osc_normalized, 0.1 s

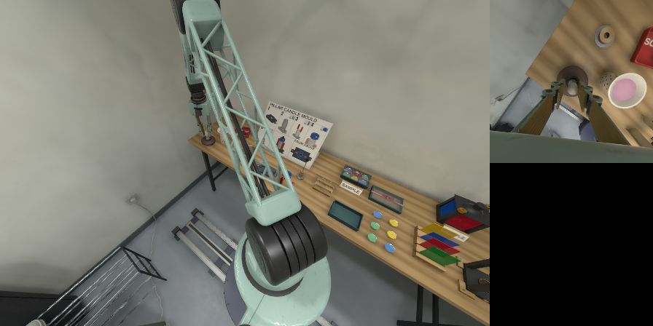R 806 -419 864, 0 0 -100, -85 -52 0, 35. Camera 28 148 1586, 40 -52 -75, -79 -61 0

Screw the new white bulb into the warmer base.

[0.000, 0.000, 0.000, 0.000, 0.000, 0.143, 0.60]
